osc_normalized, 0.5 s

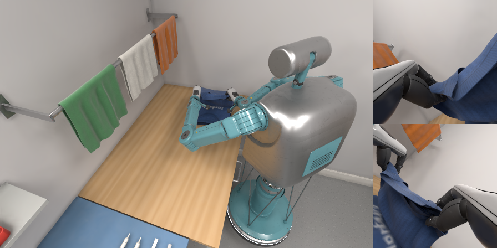R 520 7 933, 68 -12 -72, 71 -12 69, 2, tips 14 35 125, 22 51 126, 6 52 126. L 658 154 934, 65 -39 -65, -56 33 -76, 3, tips 19 -32 125, 22 -51 126, 4 -49 126. Base. Camera -352 673 1730, 67 -27 -69, -43 -90 -6

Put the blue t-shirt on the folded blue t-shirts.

[-0.124, 0.116, -0.148, -0.001, -0.048, -0.001, 1.00, 0.000, 0.000, 0.000, 0.000, 0.000, 0.000, 0.000, 0.000, 0.000, -0.130, 0.122, -0.151, -0.025, -0.036, -0.028, 1.00, 0.000, 0.000, 0.000, 0.000, 0.000, 0.000, 0.000, 0.000, 0.000, 0.000, 0.000, 0.000]
